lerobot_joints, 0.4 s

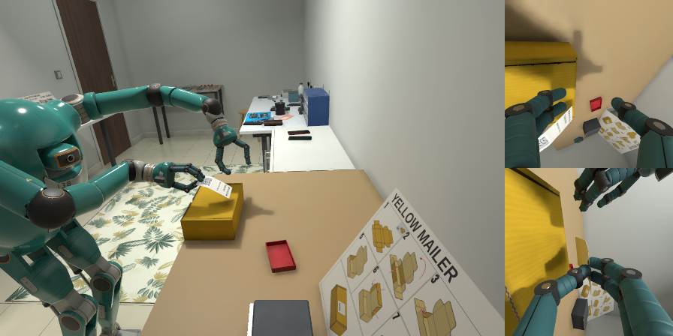R joints 79 34 -76 106 -13 -88 94, 608 -15 959, 98 1 -18, 18 1 98, 0, tips 0 -5 144, 12 7 146, -12 6 146. L joints 104 47 -87 60 112 -47 -150, 717 99 958, 40 -43 -81, 91 11 39, 65, tips 0 42 145, 12 -40 146, -12 -41 146. Torso joints 449. Base. Camera 899 -845 1357, -12 91 -39, 99 10 -7
{"right_j1.pos": 79.4, "right_j2.pos": 33.5, "right_j3.pos": -76.1, "right_j4.pos": 106.5, "right_j5.pos": -12.6, "right_j6.pos": -87.9, "right_j7.pos": 93.8, "right_grip.pos": 0, "right_thumb_x.pos": 0.0, "right_thumb_y.pos": -5.5, "right_thumb_z.pos": 144.5, "right_index_x.pos": 11.5, "right_index_y.pos": 6.6, "right_index_z.pos": 146.2, "right_middle_x.pos": -11.5, "right_middle_y.pos": 6.5, "right_middle_z.pos": 146.3, "left_j1.pos": 104.1, "left_j2.pos": 46.7, "left_j3.pos": -87.0, "left_j4.pos": 59.6, "left_j5.pos": 111.9, "left_j6.pos": -47.2, "left_j7.pos": -149.9, "left_grip.pos": 52, "left_thumb_x.pos": 0.0, "left_thumb_y.pos": 41.7, "left_thumb_z.pos": 145.3, "left_index_x.pos": 11.5, "left_index_y.pos": -40.4, "left_index_z.pos": 146.4, "left_middle_x.pos": -11.5, "left_middle_y.pos": -40.8, "left_middle_z.pos": 146.5, "t1.pos": 449.0, "forward.pos": 0.0, "left.pos": 0.0, "turn_left.pos": 0.0}

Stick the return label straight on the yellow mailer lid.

{"right_j1.pos": 78.5, "right_j2.pos": 33.4, "right_j3.pos": -76.5, "right_j4.pos": 105.9, "right_j5.pos": -13.7, "right_j6.pos": -87.3, "right_j7.pos": 94.4, "right_grip.pos": 0, "right_thumb_x.pos": 0.0, "right_thumb_y.pos": 9.1, "right_thumb_z.pos": 136.4, "right_index_x.pos": 11.5, "right_index_y.pos": -5.8, "right_index_z.pos": 140.3, "right_middle_x.pos": -11.5, "right_middle_y.pos": -6.2, "right_middle_z.pos": 140.2, "left_j1.pos": 104.1, "left_j2.pos": 46.6, "left_j3.pos": -87.0, "left_j4.pos": 59.5, "left_j5.pos": 111.9, "left_j6.pos": -47.2, "left_j7.pos": -149.9, "left_grip.pos": 52, "left_thumb_x.pos": 0.0, "left_thumb_y.pos": 42.2, "left_thumb_z.pos": 145.1, "left_index_x.pos": 11.5, "left_index_y.pos": -40.3, "left_index_z.pos": 146.4, "left_middle_x.pos": -11.5, "left_middle_y.pos": -40.2, "left_middle_z.pos": 146.5, "t1.pos": 449.0, "forward.pos": 0.2, "left.pos": -0.2, "turn_left.pos": 0.0}
